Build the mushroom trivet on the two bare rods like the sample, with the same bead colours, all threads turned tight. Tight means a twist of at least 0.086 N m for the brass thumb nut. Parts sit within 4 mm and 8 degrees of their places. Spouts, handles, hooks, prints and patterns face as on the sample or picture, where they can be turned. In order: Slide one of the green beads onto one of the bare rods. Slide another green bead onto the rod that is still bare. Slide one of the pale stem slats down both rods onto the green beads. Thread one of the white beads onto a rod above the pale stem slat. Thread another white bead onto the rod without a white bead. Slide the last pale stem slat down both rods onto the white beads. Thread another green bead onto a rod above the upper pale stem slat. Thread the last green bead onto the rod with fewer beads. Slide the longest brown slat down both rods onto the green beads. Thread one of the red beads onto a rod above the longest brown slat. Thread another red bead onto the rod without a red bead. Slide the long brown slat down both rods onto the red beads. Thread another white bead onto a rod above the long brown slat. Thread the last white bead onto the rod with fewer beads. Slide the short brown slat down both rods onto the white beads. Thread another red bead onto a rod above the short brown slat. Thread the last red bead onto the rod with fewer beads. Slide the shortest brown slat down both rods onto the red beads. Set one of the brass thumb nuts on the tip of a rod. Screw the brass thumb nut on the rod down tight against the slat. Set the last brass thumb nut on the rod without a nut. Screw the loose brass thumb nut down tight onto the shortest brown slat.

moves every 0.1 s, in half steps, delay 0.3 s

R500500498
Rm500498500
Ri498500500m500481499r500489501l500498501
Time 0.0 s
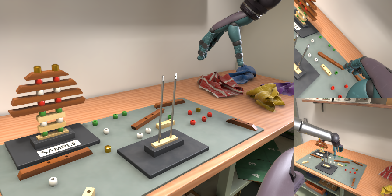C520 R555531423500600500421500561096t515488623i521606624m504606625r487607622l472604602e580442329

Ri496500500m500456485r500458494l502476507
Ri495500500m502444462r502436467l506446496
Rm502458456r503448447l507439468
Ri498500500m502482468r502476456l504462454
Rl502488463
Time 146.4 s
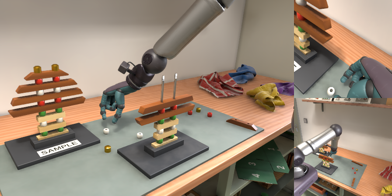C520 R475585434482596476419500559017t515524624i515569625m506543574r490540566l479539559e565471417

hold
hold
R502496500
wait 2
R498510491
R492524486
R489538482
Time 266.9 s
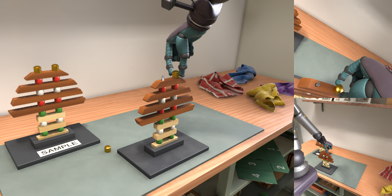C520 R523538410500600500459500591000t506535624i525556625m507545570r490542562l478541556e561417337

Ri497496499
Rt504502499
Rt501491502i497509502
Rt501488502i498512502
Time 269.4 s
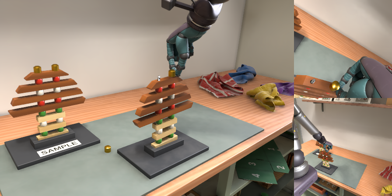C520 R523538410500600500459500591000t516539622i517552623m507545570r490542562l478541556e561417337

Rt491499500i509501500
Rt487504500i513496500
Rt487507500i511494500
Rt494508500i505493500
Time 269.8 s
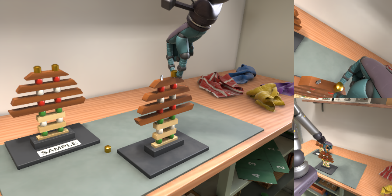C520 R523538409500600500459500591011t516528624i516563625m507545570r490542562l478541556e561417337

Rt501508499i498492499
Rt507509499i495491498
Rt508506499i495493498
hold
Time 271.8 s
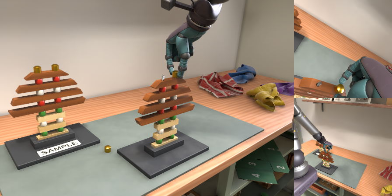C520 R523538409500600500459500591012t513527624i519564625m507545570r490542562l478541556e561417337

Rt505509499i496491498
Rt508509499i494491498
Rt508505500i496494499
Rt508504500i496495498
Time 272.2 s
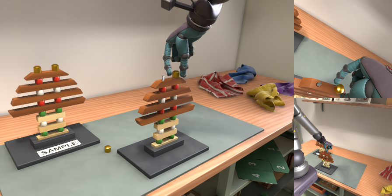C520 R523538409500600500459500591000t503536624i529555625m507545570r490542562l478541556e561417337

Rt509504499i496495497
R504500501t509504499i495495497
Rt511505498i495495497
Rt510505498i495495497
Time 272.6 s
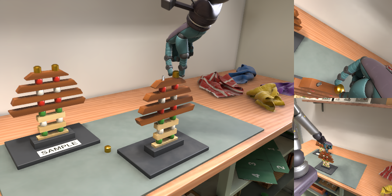C520 R523538409500600500459500591000t504536624i526555625m507545570r490542562l478541556e561417337

Rt510506498i495495498
Rt509506498i496494498
Rt505503499
Rt502492501i498508502
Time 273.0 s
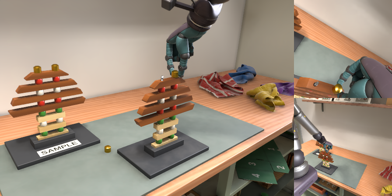C520 R523538410500600500459500591000t512536623i520555624m507545570r490542562l478541556e561417337

Rt501489502i498512502
Rt500489502
Rt495494501i503506501
Rt490500500i510500500
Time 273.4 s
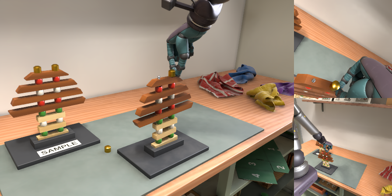C520 R523538409500600500459500591000t517535623i516555624m507545570r490542562l478541556e561417337

Rt486505500i513495500
Rt488507500i511494500
Rt496508499i504493499
Rt503509499i497492498
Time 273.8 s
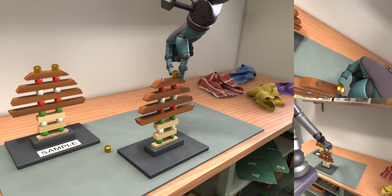C520 R523538409500600500459500591011t510528624i522563625m507545570r490542562l478541556e561417337

Rt507509499i494491498
Rt508505500
hold
Rt508504499i496495498
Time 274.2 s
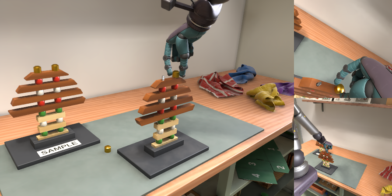C520 R523538409500600500459500591000t504536624i528555624m507545570r490542562l478541556e561417337

Rt509504499
Rt510504498i495495497
Rt510505498i495495497
Rt510505498i495495497
Rt509506498i495494498
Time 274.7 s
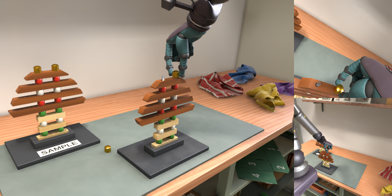C520 R523538409500600500459500591000t506535624i524556625m507545570r490542562l478541556e561417337

Rt505503499i497498499
Rt501494501i497507502
Rt501490502i498511502
Rt500489501i498511502
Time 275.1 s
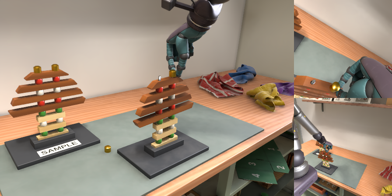C520 R523538409500600500459500591000t515538623i518553623m507545570r490542562l478541556e561417337

Rt498493501i502507501
Rt492498500i507502500
Rt488503500i512497500
Rt487507500i512494500
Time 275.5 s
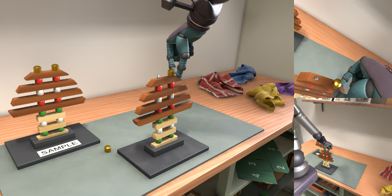C520 R523538409500600500459500591008t517530624i516561625m507545570r490542562l478541556e561417337

Rt493508500i507493500
Rt500508500i500492499
Rt506509499i495491498
Rt507508499i494491498
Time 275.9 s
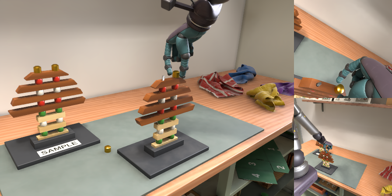C520 R523538409500600500459500591008t505530624i527561625m507545570r490542562l478541556e561417337

Rt508505499i496494498
Ri496495498
Rt509504499i496495497
Rt509504499i495495497
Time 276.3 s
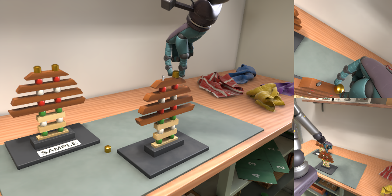C520 R523538409500600500459500591000t504537624i526555626m507545570r490542562l478541556e561417337

Rt509504498i495495497
Rt509505498i495495497
Rt510506498i496495498
Ri497497499
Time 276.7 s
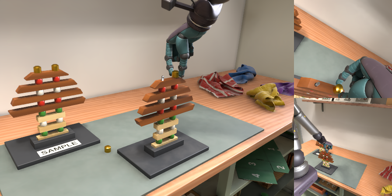C520 R523538410500600500459500591001t508535624i523556625m507545570r490542562l478541556e561417337

Rt504502499
Rt501491501i498508502
Rt501488502i498512502
Rt499489502i499511502
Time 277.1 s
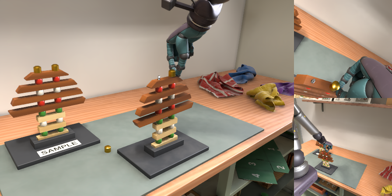C520 R523538409500600500459500591000t516539622i517552623m507545570r490542562l478541556e561417337

Rt494495501i504505501
Rt489501500i510499500
Rt487506500i513495500
Rt490508500i509493500
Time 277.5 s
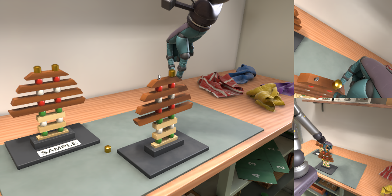C520 R523538409500600500459500591011t516528624i516563625m507545570r490542562l478541556e561417337

Rt497508499i503493499
Rt504509499i497491498
Rt508509499i495491498
Rt508505500i496494499
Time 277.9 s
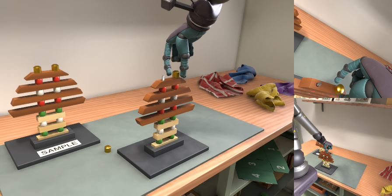C520 R523538409500600500459500591003t502533624i529558625m507545570r490542562l478541556e561417337

Ri496495498
Rt508504499i496495497
Rt509504498i495495497
Rt510504498i495495497
Rt509504498i494495497
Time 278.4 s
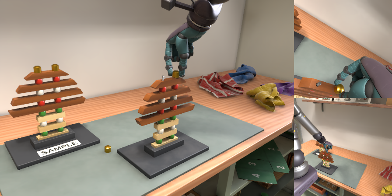C520 R523538409500600500459500591000t505536624i527555625m507545570r490542562l478541556e561417337

Rt509505499i495495498
Rt509506498i496494498
Rt505503499i498498500
Rt502501499i499499500
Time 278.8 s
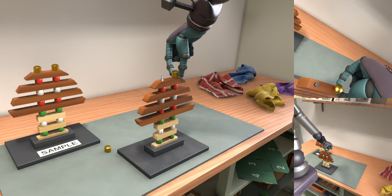C520 R523538409500600500459500591001t509534623i521557625m507545570r490542562l478541556e561417337

Rt501495501i499505501
Rt501490502i498511502
Rt501489502i498512502
hold
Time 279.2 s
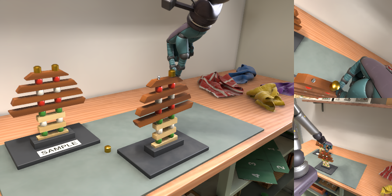C520 R523538409500600500459500591000t516538622i517552623m507545570r490542562l478541556e561417337

Rt499496500i500503500
Ri501501500
hold
R504500501t500501500i500501500m500500501
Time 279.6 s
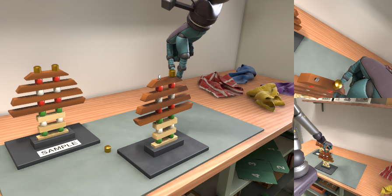C520 R523538409500600500459500591011t517528624i515564625m507545570r490542562l478541556e561417337

Rt499501500i499501500m500499504r500500502l500500501
Ri499501500l500500502
Rt499504500i500497500m499499503r500498504l501498503
hold
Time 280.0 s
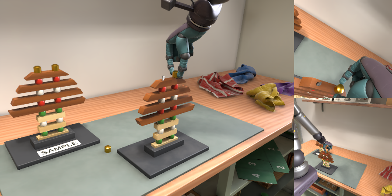C520 R523538409500600500459500591013t516527624i516564625m507545570r490542562l478541556e561417337

Rt500504500i500496500
Rt500504500i500496500
Rt500499500i500496500
Rt500502499i500498499
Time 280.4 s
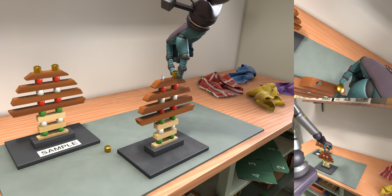C520 R523539409500600500459500591008t515530624i516563625m506543574r490541565l478539559e560417337

Rt500506498i500495498m500500497r500500497l500501498
Ri501497498l501500497
Rt501507499i501495499r500500497
Rm500500497r500500497l501501498
Rm500500497r500500497l500500498
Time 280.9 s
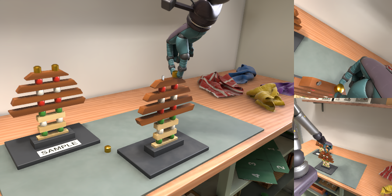C520 R523539409500600500459500591007t515530624i516561625m506543573r490540565l479539559e560417337

Ri501494498m500500497l500500498
Rm500500497r500501497l500500498
Rt501507498m500500497l500501498
hold
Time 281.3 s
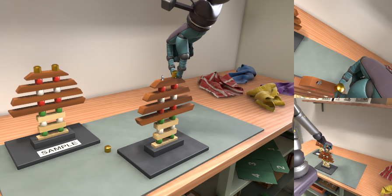C520 R523539410500600500459500591005t515532624i516561625m506544569r490540561l479540556e560417337

Rm500501498r500501498l500501499
hold
hold
hold
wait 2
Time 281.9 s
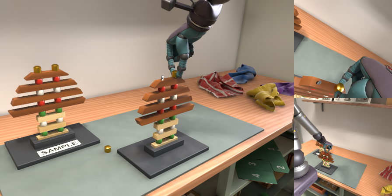C520 R523539410500600500459500591006t515532624i516561625m506545565r490542557l478541553e560417337

hold
hold
R504498501
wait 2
Ri501493498m500500501r500500501
Rt500499500i500501500m500500502l500500501
Rt499495500i500505500m500500503r500499502l500500502
Rt496496500i503504500m500500503r500499503l500499503
Rt491499500i508501500
Rt488504500i512496500m500500502r500500502
Rt489507500i511494500l501500501
Rt495508500i505493500m500500502r500500501l501500501
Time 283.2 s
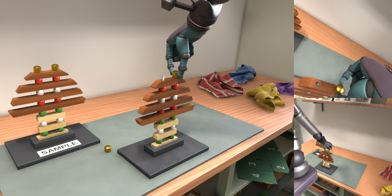C520 R523539410500600500459500591011t513528624i518565625m506545568r490541560l478540555e561417337

Rt502508500i499492499r500500501
Rt507509499i495491498r500500501l500500501
Rt508506499i495493498m500500501r500500501
Rt507504499i496495498l500500501
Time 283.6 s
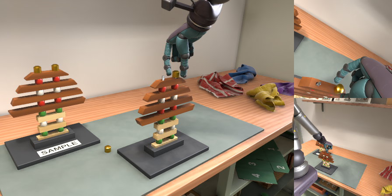C520 R523539410500600500459500591001t502535624i530558625m506544570r490541562l479540556e561417337

Rt507503499i496495498r500500501
Rt507504499i496496498
Rt508504499i495496498
Rt509504499i495496498
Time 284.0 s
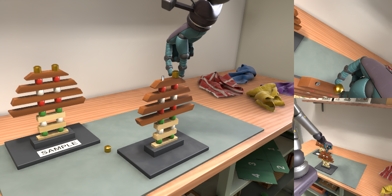C520 R523539410500600500459500591000t506537624i526556625m506544571r490541563l478540557e561417337

Rt509504498i495496498
Rt507504498i496497498
Rt505503498i497498499m500500501
Rt502494501i497506501
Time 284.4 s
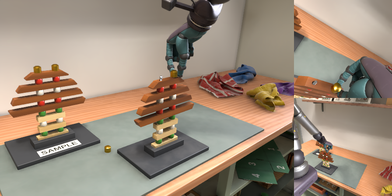C520 R523539410500600500459500591000t512538624i520555624m506544571r490541563l478540558e561417337

Rt502492501i498508501
Rt501490501i498510501
Rt499493501i501507501
Rt493498500i506502500l500500501
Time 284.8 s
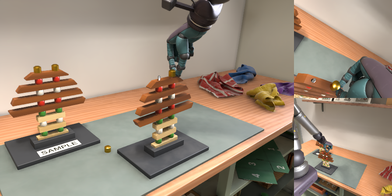C520 R523538410500600500459500591000t516536623i516557624m506544572r490541563l478540558e561417337

Rt488502500i511498500
Rt487506500i513494500
Rt491507500i508493500
Rt499508500i502493500
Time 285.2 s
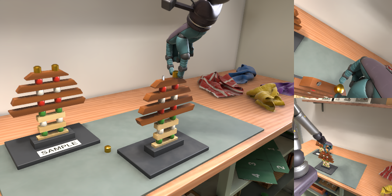C520 R523539410500600500459500591012t512528624i519565625m506545572r490541563l478540558e561417337

Rt505509499i496491498
Rt508509499i495491498
Rt508505499i496494498
Ri496495498
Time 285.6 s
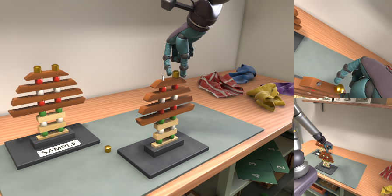C520 R523539410500600500459500591000t503536624i529557625m506545572r490541564l478540559e561417337

Rt508504499i496496498
Rt508504499i495496498
Rt509504499i495496498
Rt509504498i495495498
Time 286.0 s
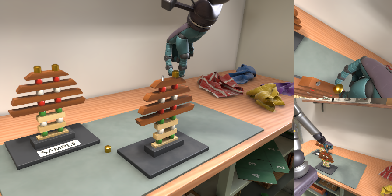C520 R523539410500600500459500591000t506537624i526556625m506545572r490541564l478540559e561417337

Rt509505498i495495498
Rt505502498
Rt505503499i498498499
Rt502493501i498507501
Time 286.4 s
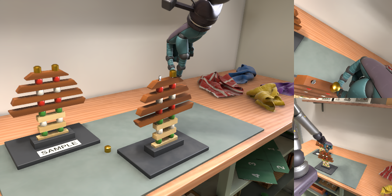C520 R523538410500600500459500591000t513538623i520555624m506545572r490541564l478540559e561417337

Rt501490501i498510501
Ri499510501
Rt496495501i504506501
Rt490500500i509500500
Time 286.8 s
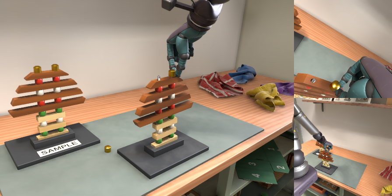C520 R523538410500600500459500591000t516536623i516558624m506545572r490541564l478540559e561417337

Rt486505500i512496500
Rt488507500i510494500
Rt495508500i504493500
Rt503509500i498492499
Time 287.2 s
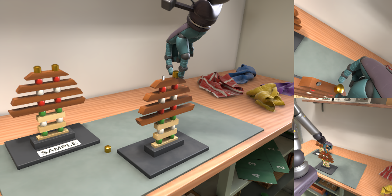C520 R523539410500600500459500591011t510529624i522565625m506545572r490541564l478540559e561417337

Rt508509499i495490498
Rt508505499i496493498
Rt507504499i496495498
Rt507504499
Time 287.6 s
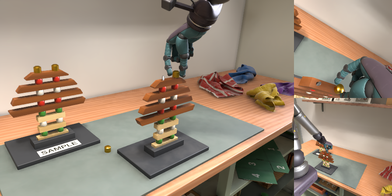C520 R523539410500600500459500591000t503538624i527556625m506545572r490541564l478540559e561417337

Rt508504499i496496498
Rt508504499i495496498
Rt509504499i495496498
Rt509504498i495495498
